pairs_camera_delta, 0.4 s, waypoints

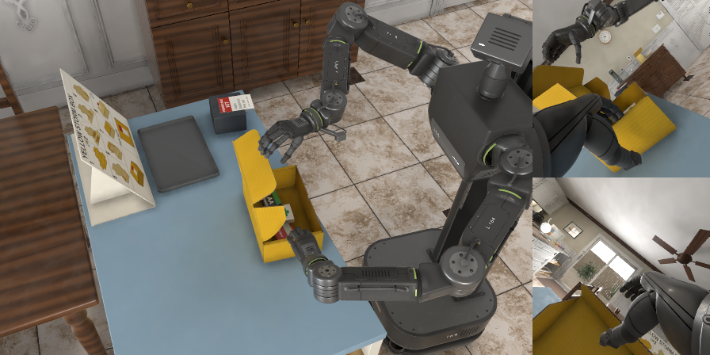R 23 -52 1296, -57 79 23, -55 -16 -82, 68, tips 13 0 104, 18 80 105, 3 79 105, -10 80 103, -23 78 91. L 100 187 1375, -15 24 96, 26 95 -19, 60, tips 13 -3 104, 17 -76 105, 4 -76 105, -10 -76 102, -23 -76 91. Base. Camera 2046, -1 -67 -74

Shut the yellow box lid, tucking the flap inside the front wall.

R: position x=-24 y=-6 z=-38 rotation rx=+12.7 ry=+10.4 rz=-12.4 grip=+2 thumb thumb_x=+0 thumb_y=-1 thumb_z=+0 index index_x=+0 index_y=+0 index_z=+0 middle middle_x=+0 middle_y=+1 middle_z=+0 ring ring_x=+0 ring_y=+1 ring_z=+0 little little_x=+0 little_y=+3 little_z=-1 | L: position x=+0 y=+7 z=+7 rotation rx=-1.3 ry=+0.8 rz=-0.7 grip=-15 thumb thumb_x=+0 thumb_y=+0 thumb_z=+0 index index_x=+0 index_y=+1 index_z=+0 middle middle_x=+1 middle_y=+19 middle_z=-2 ring ring_x=+0 ring_y=+0 ring_z=+0 little little_x=+0 little_y=-1 little_z=-1 | base forward=+0 left=+0 turn_left=+0.0
